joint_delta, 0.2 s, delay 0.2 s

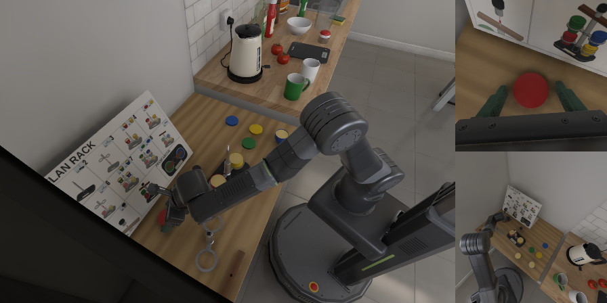R joints -66 51 68 -15 35 28, 433 603 17, 32 35 -88, 74 -67 0, 81. Torso joints 370. Camera 76 671 757, 45 -42 -78, -67 -74 2

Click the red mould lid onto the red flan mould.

R500501503498492503438
